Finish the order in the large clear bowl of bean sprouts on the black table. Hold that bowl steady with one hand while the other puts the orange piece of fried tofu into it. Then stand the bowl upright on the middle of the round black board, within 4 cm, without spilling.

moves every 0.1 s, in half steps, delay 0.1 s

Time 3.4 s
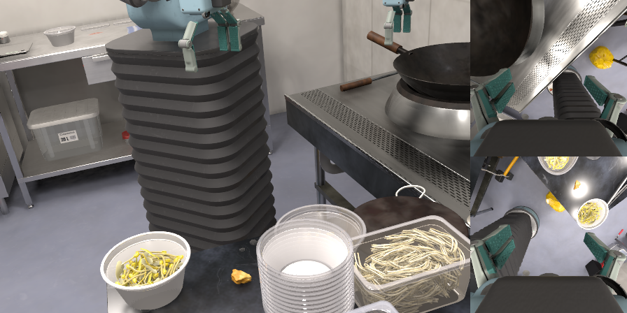C526 R483564475500600500451500413120e434485503 L595594587500600500451500413120e546555615

hold
R500504500 L500506500
R500518500e500518500 L500520500e500518500
R500536500e500536500 L500536500e500538500
R500550500e500548500 L500548500e500550500
R500552500e500548497 L500550500e499550501
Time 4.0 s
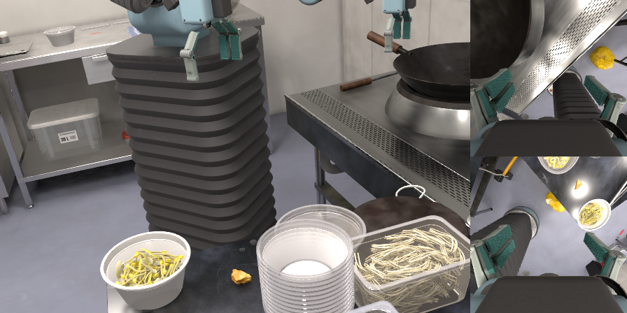C526 R483570475500600500451500413120e434489503 L595600587500600500451500413120e545559615

R500546500e499544499 L500546500e500546500
R499538501e499540501 L500538500e500540500
R499528501e499536504 L499528501e501534499
R499512501e499522504 L499512501e501520499
hold
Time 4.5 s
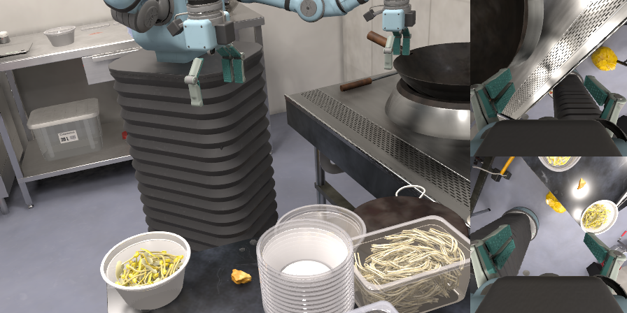C526 R482581475500600500451500413120e434501503 L595611587500600500451500413120e546572615

hold
hold
L500502500
hold
R499498496499502499500
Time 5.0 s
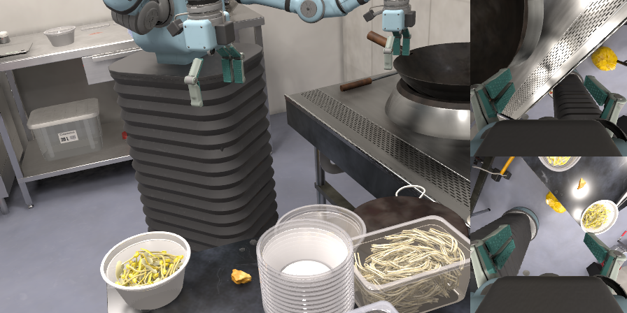C526 R482580475500600500451500413120e434501503 L595610587500600500451500413120e546572615

R492494483497504494500
R484486466495508491500
R474482447493514487500
R465482434492518483500
R455484421489524480500
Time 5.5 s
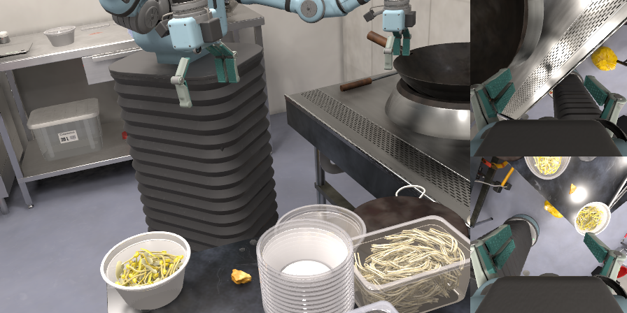C526 R478577466509600496444501417120e426504501 L595610587500600500451500413120e546571615

R447494413488530479500
R444508410489534477500
R444526410493540476500
R449546418498542477500
R462568426502544479500
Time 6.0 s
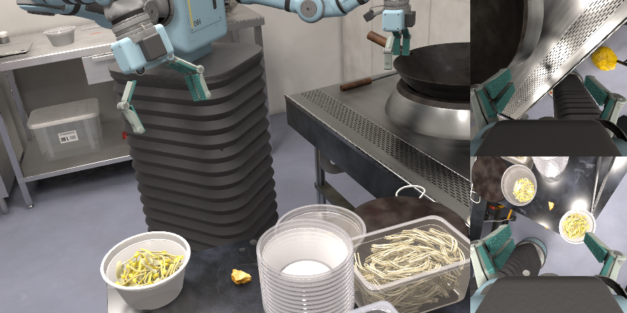C526 R464579443529594485424513437120e405526493 L595610587500600500451500413120e546571615

R484586440506544480500e502640482
R511596459510540485500
R541602477514536486500
R565596493516532490500
R583586509517526492500
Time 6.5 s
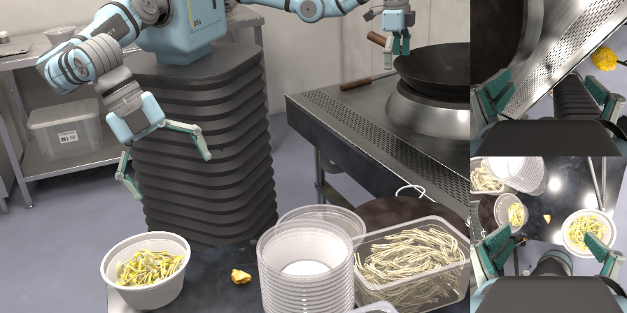C526 R466603431540590483411533469120e407563489 L595610587500600500451500413120e546572615

R596572522517520495500
R594556529514514497500
R590540533511510497500
R577526531510508499500
R557516525507504499500
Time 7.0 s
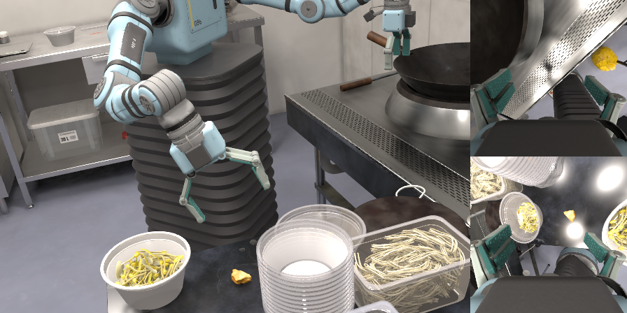C526 R489619438541591491409540488120e431582490 L595610587500600500451500413120e545572615

R535508516504502499500
R515502507
hold
hold
R504512499500500500470
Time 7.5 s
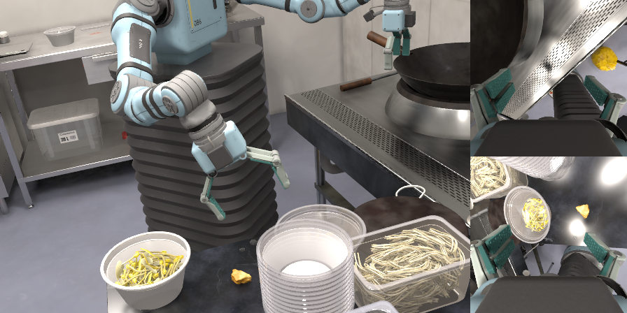C526 R496621441541591493409540491120e438584491 L595610587500600500451500413120e546571615

R511524497500500500460
R516534499500500500460
R517536498500500500460
R516534499499500499461
R513528499
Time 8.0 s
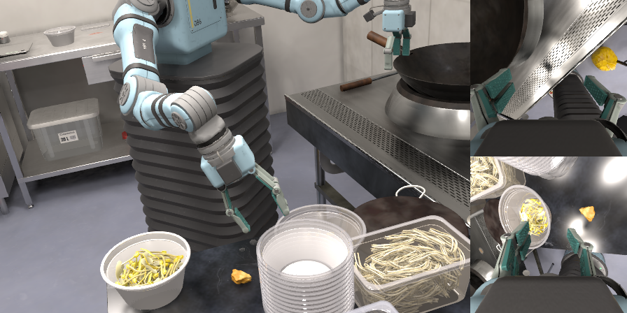C526 R499628440541591494409541491061e442585493 L595610587500600500451500413120e546572615

R507516499
hold
hold
R499500501499500501484
hold
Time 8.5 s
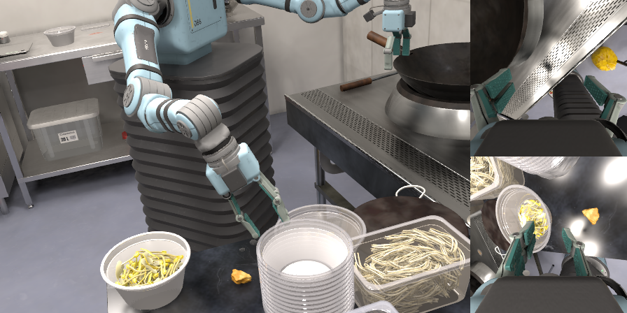C526 R501631440541591493409541491043e444587494 L595610587500600500451500413120e546572615

R500498500
hold
hold
R500500500
hold
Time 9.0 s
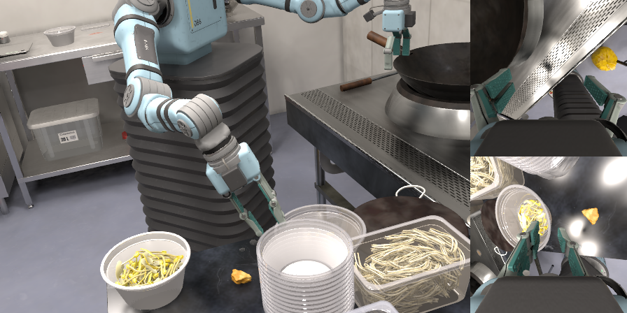C526 R501631440541591493409540491034e444587494 L595610587500600500451500413120e546572615

hold
R506514500
R514530500
R521544499
R523548498
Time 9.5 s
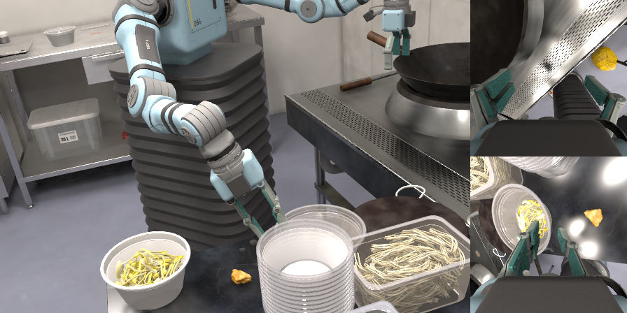C526 R503636440541591493409541491035e446587494 L595610587500600500451500413120e546572615

R520540498
R513528499
R508516500
hold
hold
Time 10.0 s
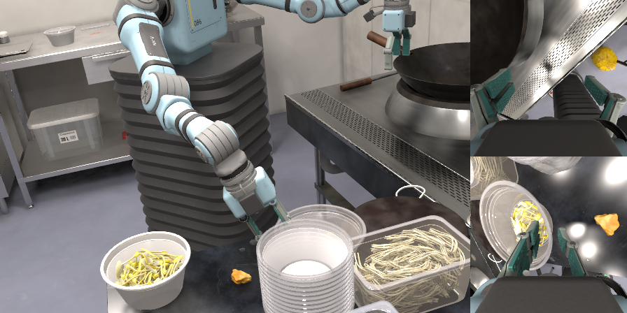C526 R507644439541591494409541491035e453585495 L595610587500600500451500413120e546572615

R499500501500500500474
hold
R500500500
hold
hold
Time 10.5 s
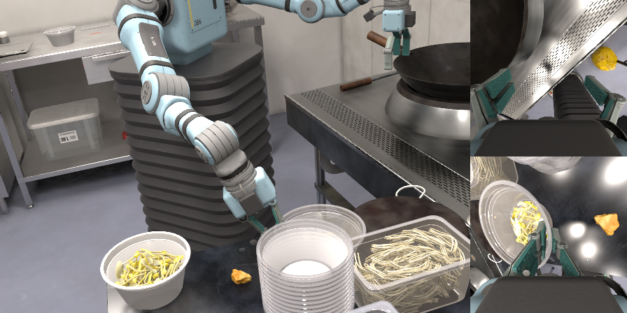C526 R506644439541591493409541491008e453585495 L595610587500600500451500413120e546572615

R500500500500500500497
hold
hold
hold
hold
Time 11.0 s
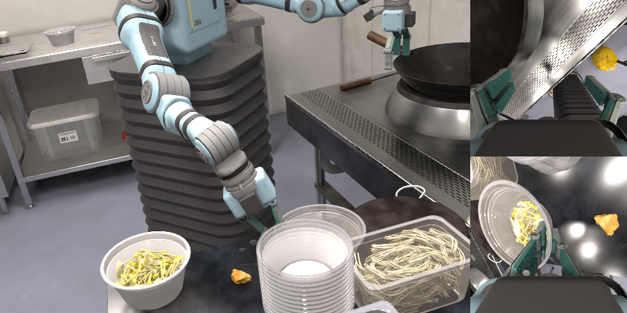C526 R506644439541591493409540491008e454585495 L595610587500600500451500413120e546572615

R496488507
R493474515
R488456528500494500500
R488442542501484499500
R503444564501476499500
